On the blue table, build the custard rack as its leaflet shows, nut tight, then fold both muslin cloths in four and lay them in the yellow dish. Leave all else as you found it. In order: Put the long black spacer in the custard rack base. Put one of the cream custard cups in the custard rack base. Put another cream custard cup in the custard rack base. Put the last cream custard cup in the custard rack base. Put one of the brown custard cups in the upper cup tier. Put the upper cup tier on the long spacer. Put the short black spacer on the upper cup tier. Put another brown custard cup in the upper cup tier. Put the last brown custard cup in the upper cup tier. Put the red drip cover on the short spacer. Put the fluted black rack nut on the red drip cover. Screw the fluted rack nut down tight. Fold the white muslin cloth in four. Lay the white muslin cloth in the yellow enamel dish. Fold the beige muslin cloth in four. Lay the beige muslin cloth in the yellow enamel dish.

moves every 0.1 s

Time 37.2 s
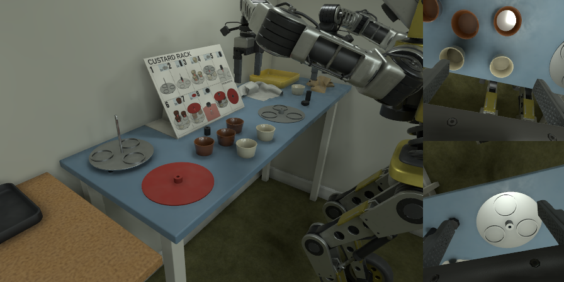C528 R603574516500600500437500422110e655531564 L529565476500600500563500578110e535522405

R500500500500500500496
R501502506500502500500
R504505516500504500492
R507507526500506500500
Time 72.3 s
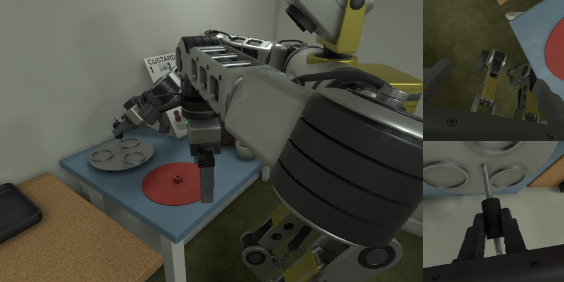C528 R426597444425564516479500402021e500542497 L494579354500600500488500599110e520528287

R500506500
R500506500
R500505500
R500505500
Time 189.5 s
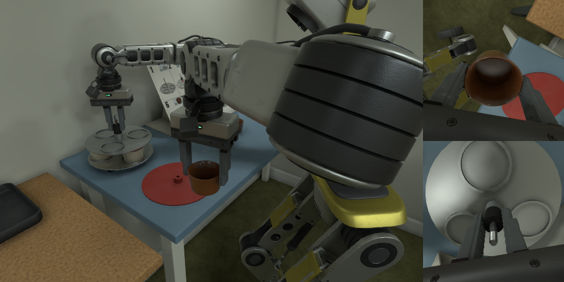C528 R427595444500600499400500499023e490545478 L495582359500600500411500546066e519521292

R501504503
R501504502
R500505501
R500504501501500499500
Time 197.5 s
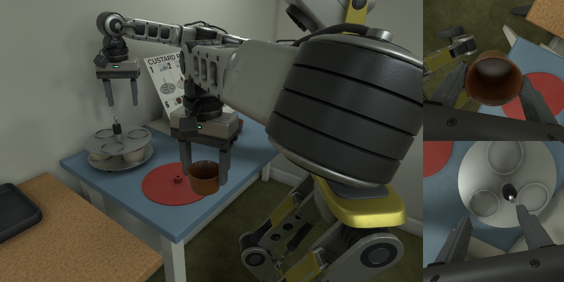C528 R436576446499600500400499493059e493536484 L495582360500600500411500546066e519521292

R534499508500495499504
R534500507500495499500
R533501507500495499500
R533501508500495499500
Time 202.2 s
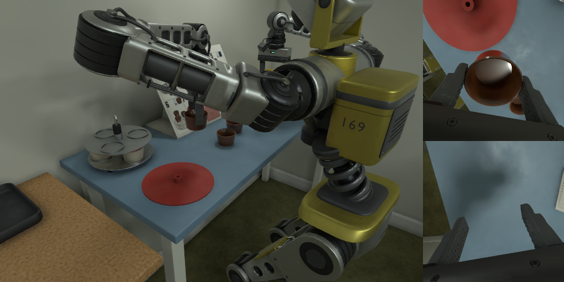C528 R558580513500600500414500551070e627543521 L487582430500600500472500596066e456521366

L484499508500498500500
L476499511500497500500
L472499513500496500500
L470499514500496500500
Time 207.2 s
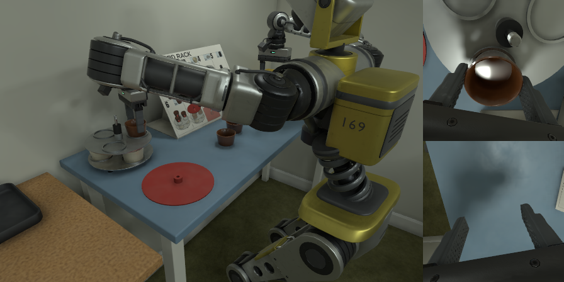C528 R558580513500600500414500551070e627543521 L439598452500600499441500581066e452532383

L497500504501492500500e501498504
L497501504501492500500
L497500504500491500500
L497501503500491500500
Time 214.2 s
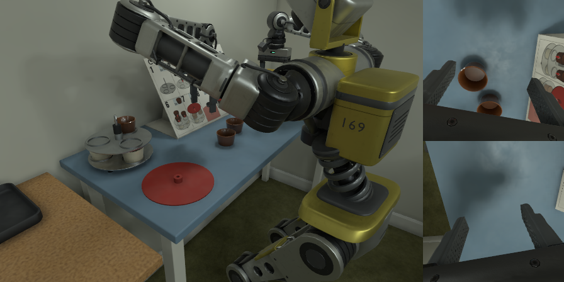C528 R558579513500600500414500551070e627543521 L495585462499600500445499584095e461518398

L537508508500514499500
L536509508500514500500e512498525
L534512507500513500500e513499525
L523519505500508500500
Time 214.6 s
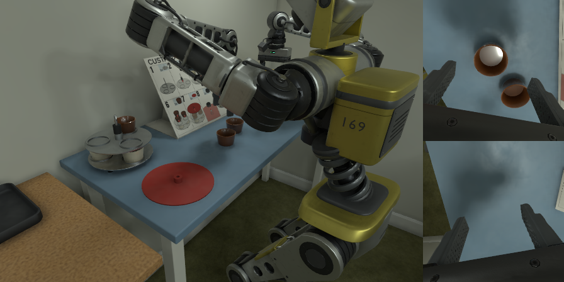C528 R558580513500600500414500551070e627543521 L510589465500600500463500593095e466518409

L511524503500503499503
L503521501
L501515500
L500508500
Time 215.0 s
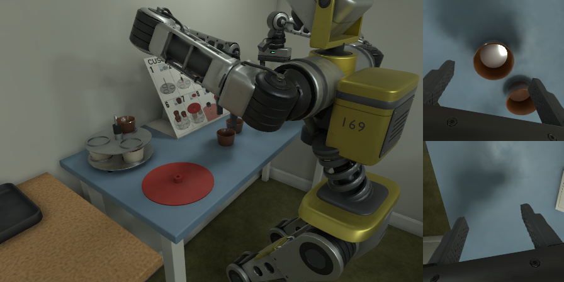C528 R558580513500600500414500551070e627543521 L511598466500600500464500593098e467522413

hold
L499500500
hold
L500501500
L500504500
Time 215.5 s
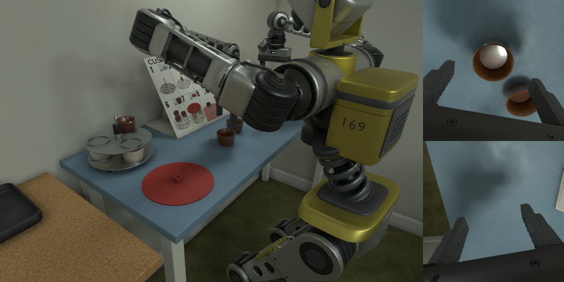C528 R558580513500600500414500551070e627543521 L511598466500600500464500593098e466522413

L500508500
L501511500500500501500
L501514500
L500515501
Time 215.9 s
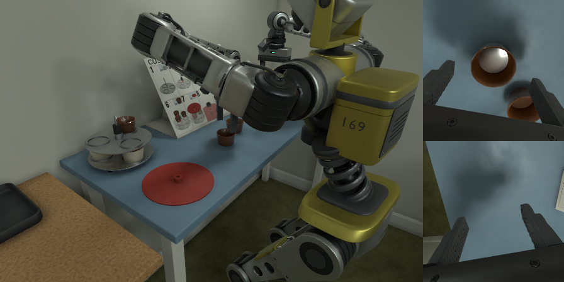C528 R558580513500600500414500551070e627543521 L511604466499600500464500593098e467524414

L500515500
L500515500
L500515500
L500513500
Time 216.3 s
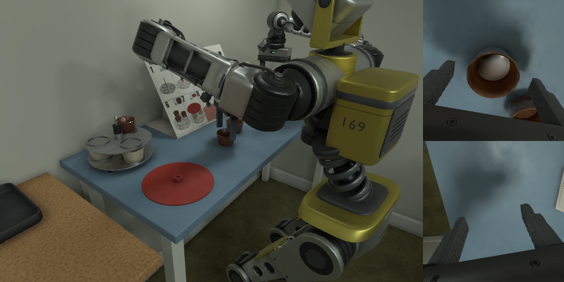C528 R558580513500600500414500551070e627543521 L511610466499600500464500593098e466528416

L500511500
L500509500
L500506500
L500503500
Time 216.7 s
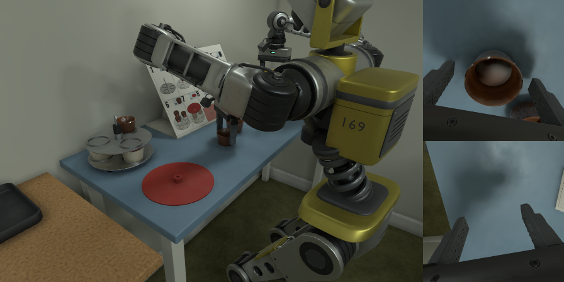C528 R558580513500600500414500551070e627543521 L511614466499600500464500593098e466530417

hold
hold
hold
L500500500500500500496
hold
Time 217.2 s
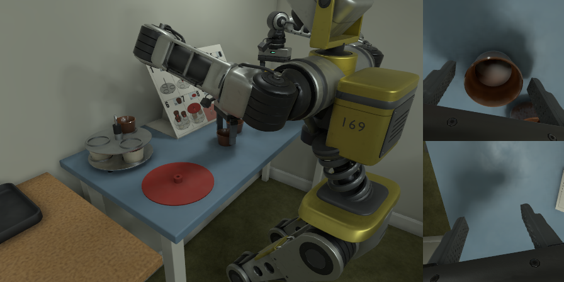C528 R558580513500600500414500551070e627543521 L511614466499600500464500593094e466530417

L500500500500500500496
hold
L500500500500500500496
hold
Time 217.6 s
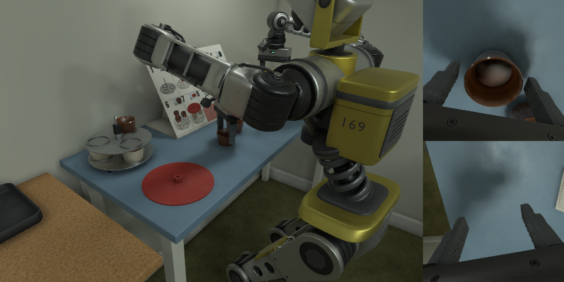C528 R558580513500600500414500551070e627543521 L511614466499600500464500593086e466530417

L500500500500500500496
hold
L500500500500500500496
hold
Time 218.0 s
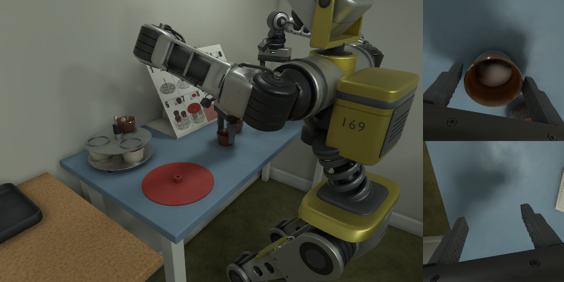C528 R558580513500600500414500551070e627543521 L511614466499600500464500593078e466530417

L500500500500500500496
hold
L500500500500500500496
hold
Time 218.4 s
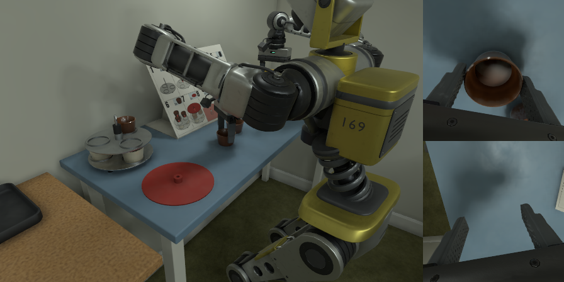C528 R558580513500600500414500551070e627543521 L511614466499600500464500593070e466530417

L500500500500500500496
hold
L500500500500500500496
hold
L500500500500500500496
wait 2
L500489500e501491497
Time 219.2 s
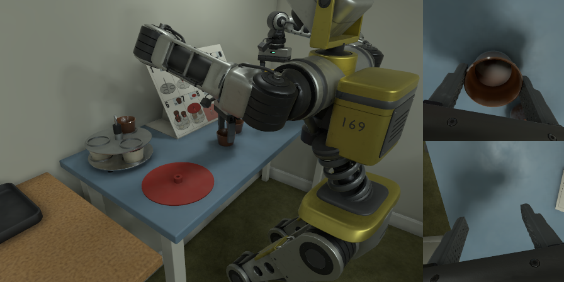C528 R558580513500600500414500551070e627543521 L511614466499600500464500593066e466530417

L500478500e501485494
L500468500
L499462499
L496460497
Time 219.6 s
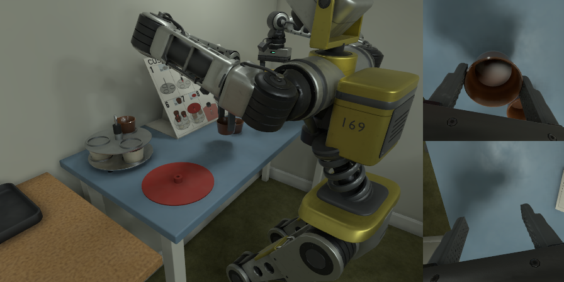C528 R558579513500600500414500551070e627543521 L511601466499600500464499593066e467523414

L492463494
L484471488
L475480482
L470488478e486496465
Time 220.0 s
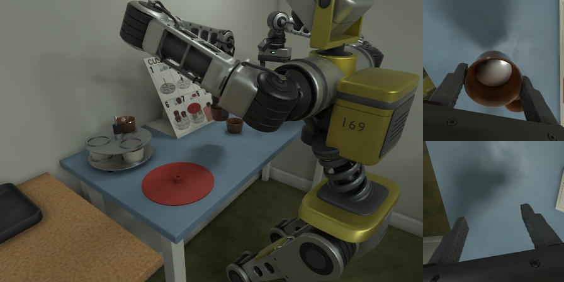C528 R558580513500600500414500551070e627543521 L504588461500600500464499593066e463518403

L469492476
L469493476
L468493476
L468494476
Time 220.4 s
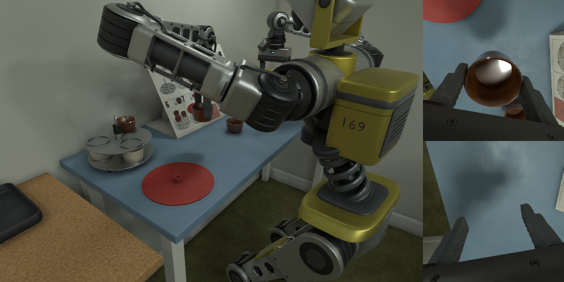C528 R558580513500600500414500551070e627543521 L492585451500600500464499593066e457519387

L468494476
L468494476e496505464
L468494476e499505466
L469493477
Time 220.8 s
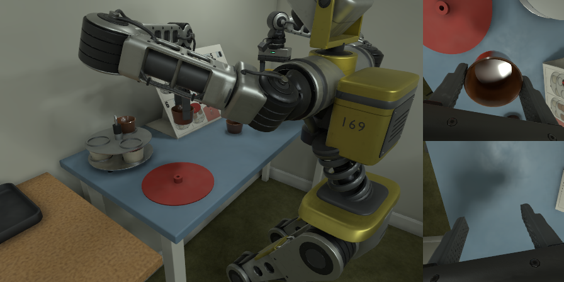C528 R558580513500600500414500551070e627543521 L476582439500600500464499593066e455522370

L469493477
L468493476
L468494476
L467494478
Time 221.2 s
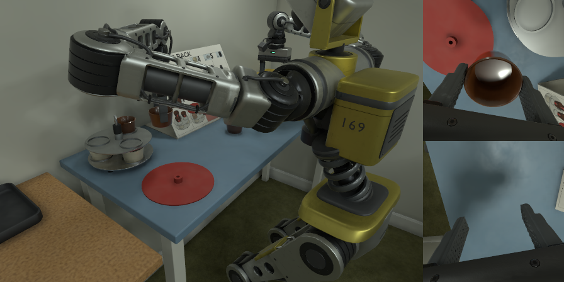C528 R558579513500600500414500551070e627543521 L462579429500600500464499593066e455528357

L466494481
L463495486e503502488
L461497491
L461499497
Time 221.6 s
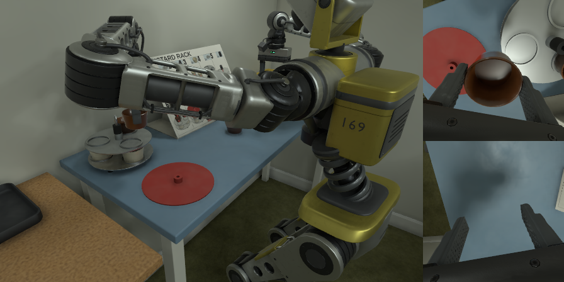C528 R558579513500600500414500551070e627543521 L445577423500600500464500593066e456530352

L461500501
L460500503
L460500504
L462502510
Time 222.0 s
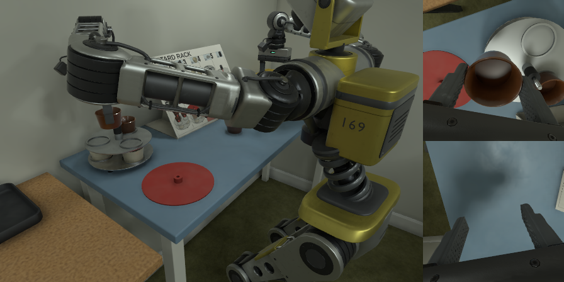C528 R558580513500600500414500551070e627543521 L430577423500600500464500593066e454530357

L465504517
L470506525
L476509529
L484515525
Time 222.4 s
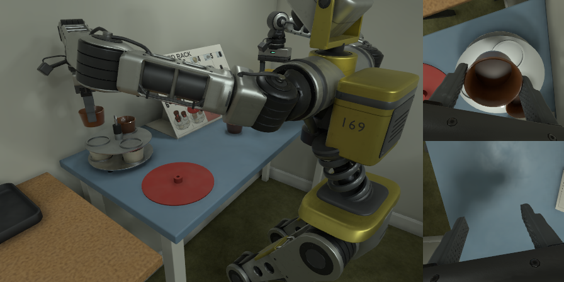C528 R558580513500600500414500551070e627543521 L414580433500600500464500593066e452530372

L492520517
L498519510
L501514505e500502502
L502507502
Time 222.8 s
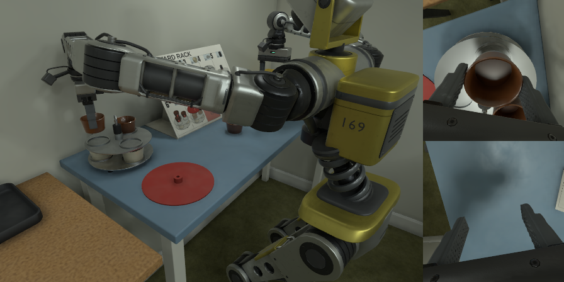C528 R558579513500600500414500551070e627543521 L412588438499600500464500593066e452532378

hold
L500500500
hold
hold
L500501500
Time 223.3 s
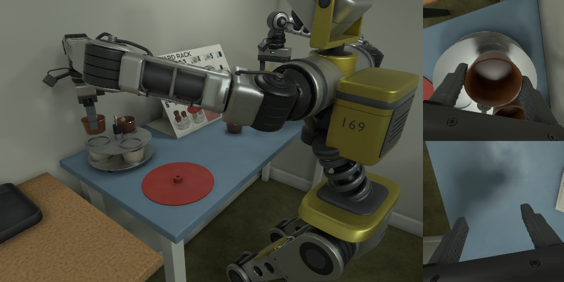C528 R558580513500600500414500551070e627543521 L412588438499600500464500593066e452532378

L500503500
L500504500
L500504500
L500505500
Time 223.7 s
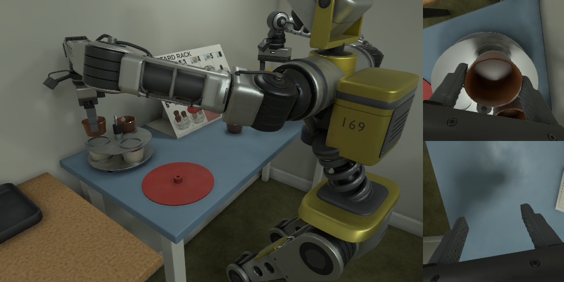C528 R558580513500600500414500551070e627543521 L412590438499600500464500593066e452533378

L500505500
L500505499
L500505499
L500505500
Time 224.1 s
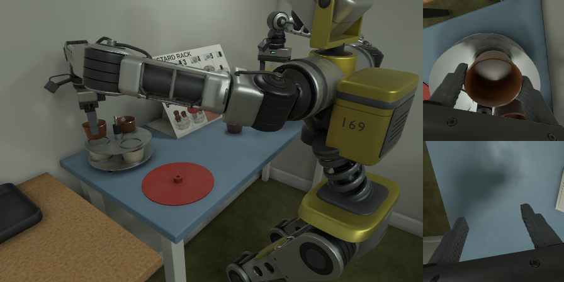C528 R558580513500600500414500551070e627543521 L412592438499600500464500593066e451534377

L500505500
L500505500
L500505500
L500505500
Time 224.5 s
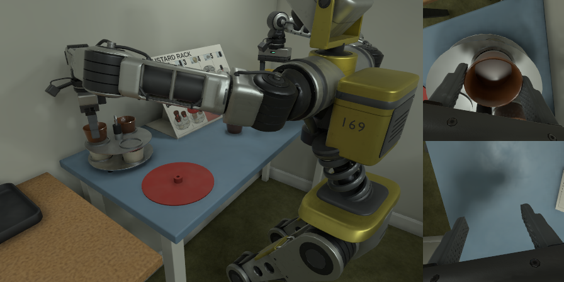C528 R558580513500600500414500551070e627543521 L412595438499600500464500593066e451535377

L500505500
L500505500
L500505500
L500504500
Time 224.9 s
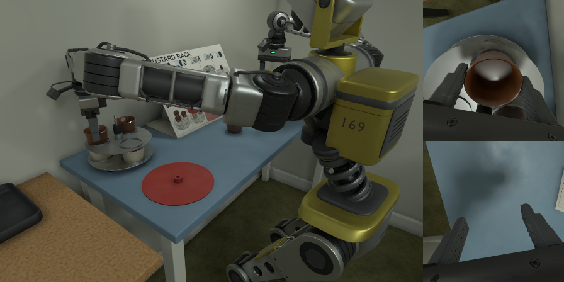C528 R558580513500600500414500551070e627543521 L412597438499600500464500593066e451536378

L500503500
L500503500
hold
hold
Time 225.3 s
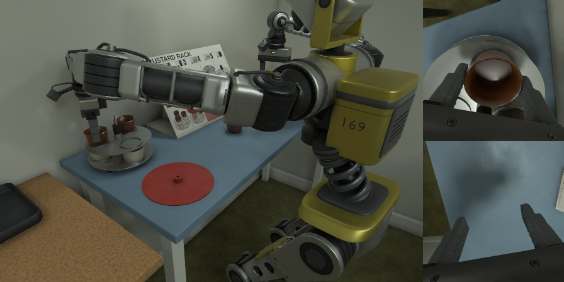C528 R558579513500600500414500551070e627543521 L412598438499600500464500593066e451536377

L501502500
hold
hold
L500500500
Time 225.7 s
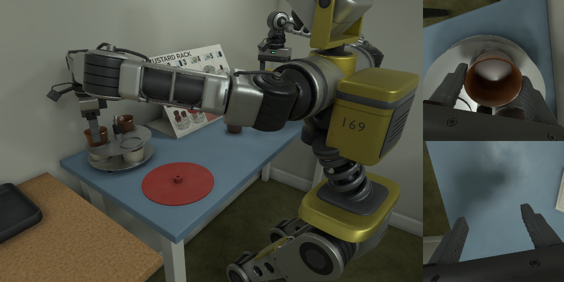C528 R558580513500600500414500551070e627543521 L412598438499600500464500593066e451536377

hold
hold
hold
L500500500
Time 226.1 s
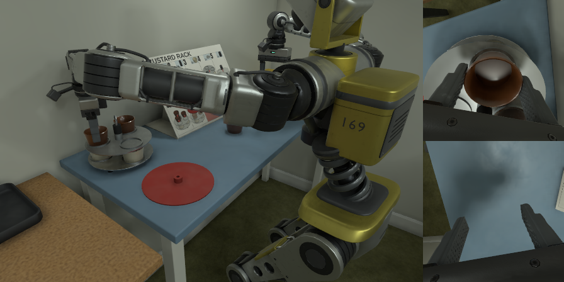C528 R558580513500600500414500551070e627543521 L412598438500600500464500593066e451536377

hold
hold
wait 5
L500500500500500500510
L500500500500500500508
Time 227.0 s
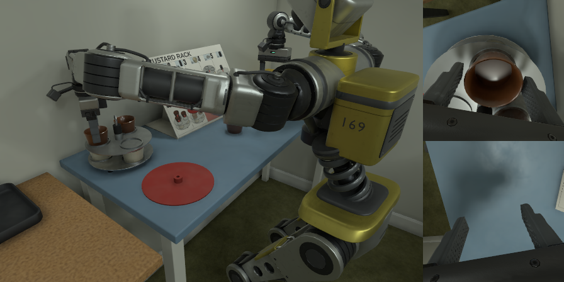C528 R558580513500600500414500551070e627543521 L412598438500600500464500593077e451536377

L500500500500500500510
hold
hold
hold
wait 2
